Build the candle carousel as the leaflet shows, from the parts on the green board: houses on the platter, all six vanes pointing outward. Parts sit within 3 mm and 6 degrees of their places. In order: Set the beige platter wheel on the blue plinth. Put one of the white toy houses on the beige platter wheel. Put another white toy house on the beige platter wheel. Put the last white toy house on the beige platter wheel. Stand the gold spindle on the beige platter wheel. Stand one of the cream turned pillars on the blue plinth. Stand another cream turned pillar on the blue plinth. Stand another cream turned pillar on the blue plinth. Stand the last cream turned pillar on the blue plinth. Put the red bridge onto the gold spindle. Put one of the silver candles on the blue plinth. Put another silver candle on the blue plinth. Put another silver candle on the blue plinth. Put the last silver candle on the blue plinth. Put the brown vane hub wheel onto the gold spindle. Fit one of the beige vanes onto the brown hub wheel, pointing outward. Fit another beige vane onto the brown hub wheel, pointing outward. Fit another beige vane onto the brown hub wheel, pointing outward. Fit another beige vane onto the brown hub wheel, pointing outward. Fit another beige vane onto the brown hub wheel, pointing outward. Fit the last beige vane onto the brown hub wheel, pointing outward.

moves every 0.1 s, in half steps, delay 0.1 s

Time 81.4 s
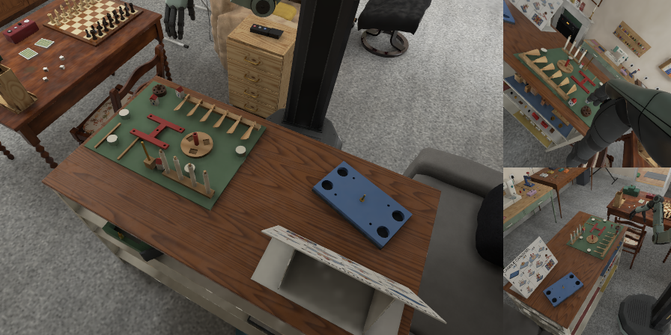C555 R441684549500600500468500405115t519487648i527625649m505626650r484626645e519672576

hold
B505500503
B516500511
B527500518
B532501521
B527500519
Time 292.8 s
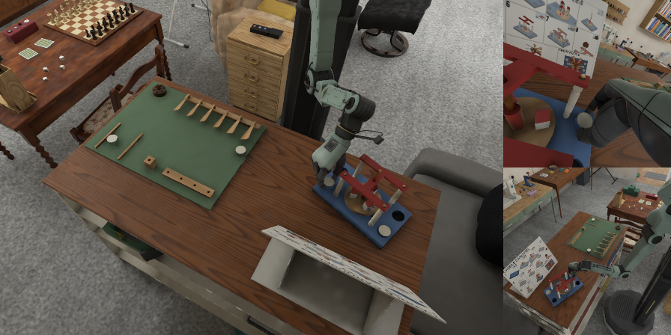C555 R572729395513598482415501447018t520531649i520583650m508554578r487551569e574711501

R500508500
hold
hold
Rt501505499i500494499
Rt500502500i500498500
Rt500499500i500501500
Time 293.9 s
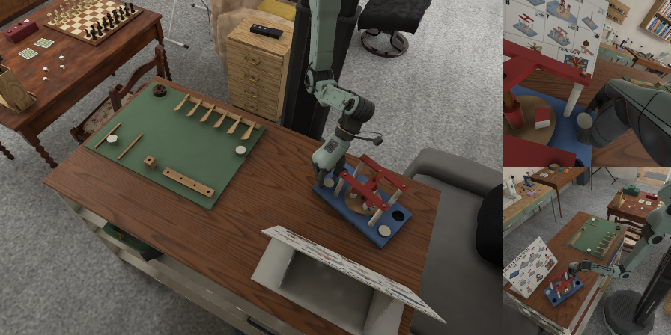C555 R572730395513598482415501447020t520529649i520584650m508554578r487551569e574711501

Ri500506500
Rt500496500
Rt500499500i499503500
Rt500501500
hold
Rt500500499i500499500m499499512r500498511
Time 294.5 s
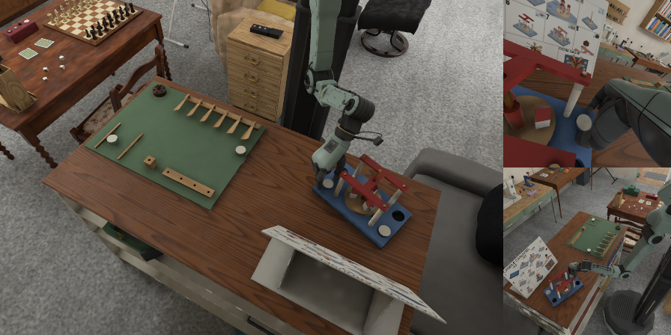C555 R572730395513598482415501447028t520525649i520590650m508554578r487551569e574711501

Rt500503499i500498500
R500500500t500506499i501494500m500500506r500499505
R500486502m500500496r500500497
R500476502m500500496r500500496
Rt499495501i499502500m500500503r500500503
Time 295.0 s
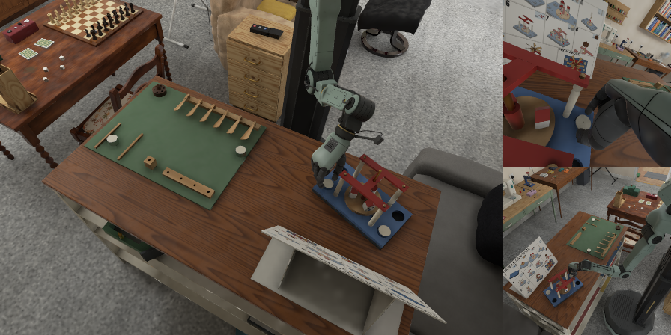C555 R572728395513598482415501447019t520530648i520585650m508552585r487549575e574711501

Rm500500503r500500505
R500500500t500496500i499501500m500500503
R500490500t500496500i499503500m500500503
R500474500t500496500i500503500
R496462502i500503500
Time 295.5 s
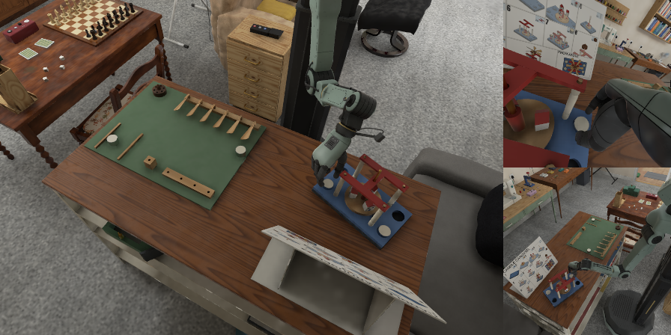C555 R572725395513598482415501447027t519524648i519588650m508552589r487549580e575711500

R490458506
R472464514
R450470526
R430476539500502500500
R416480545
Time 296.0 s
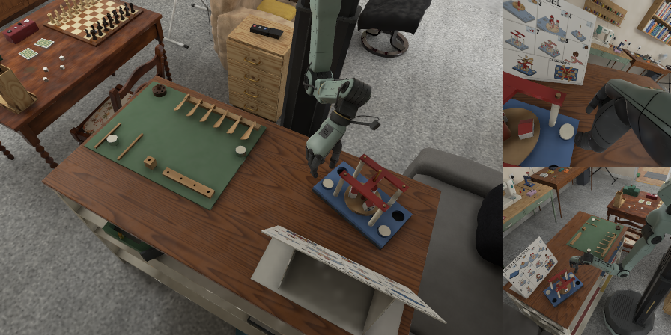C555 R564716399513597482415501448030t519522649i520590650m508552590r487549580e573710498

R410482547500504500500
R410486547502504502500
R410490545
R410494545500504502500
R408498547
